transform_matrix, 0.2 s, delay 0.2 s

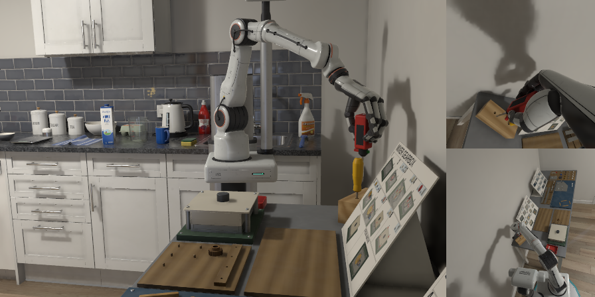R 535 430 253, 10 -4 -99, 59 81 3, 34, tips 32 41 176, 29 98 179, 5 94 178, -18 89 173, -39 124 156. Base. Camera 1970 43 471, -98 -4 -17, -4 100 -2
matrix: -0.804 0.585 0.105 0.535 0.585 0.810 -0.038 0.430 -0.107 0.031 -0.994 0.253; gripper: 0.034; thumb: 0.032 0.041 0.176; index: 0.029 0.098 0.179; middle: 0.005 0.094 0.178; ring: -0.018 0.089 0.173; little: -0.039 0.124 0.156
base: 0.000 0.000 0.000

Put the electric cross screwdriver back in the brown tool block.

matrix: -0.793 0.599 0.110 0.534 0.600 0.800 -0.031 0.452 -0.107 0.042 -0.993 0.239; gripper: 0.019; thumb: 0.033 0.077 0.163; index: 0.029 0.070 0.171; middle: 0.006 0.084 0.174; little: -0.039 0.126 0.155
